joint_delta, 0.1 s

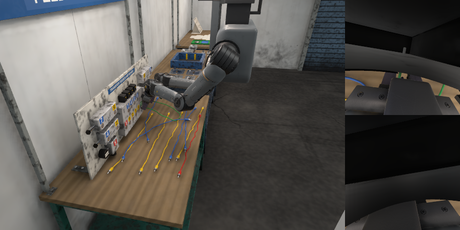R joints 13 -8 11 86 22 -75 -34, 572 -297 80, 37 0 -93, 0 -100 0, 26. L joints 32 -12 -42 61 -12 -69 59, 570 -131 110, 38 -16 -91, 0 -98 18, 26. Torso joints 592. Base. Camera 37 1250 871, 20 -85 -49, -97 -22 -2

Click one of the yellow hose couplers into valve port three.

R478506486542511475501500 L464522508598488442502500 B500500500
